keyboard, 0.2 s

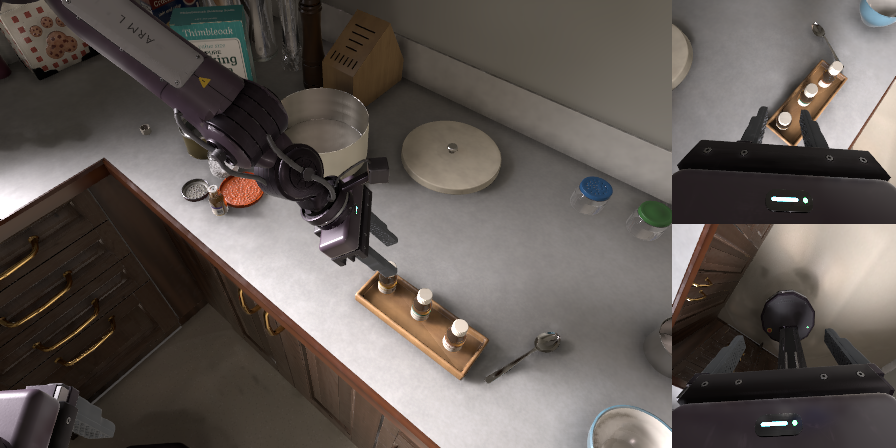R -192 373 19, 0 100 0, 6 0 -100, 110. L 68 543 354, 63 77 -7, -10 0 -99, 44. Camera 645, -1 80 60, 100 1 0

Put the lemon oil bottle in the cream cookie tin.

L> f5 s1
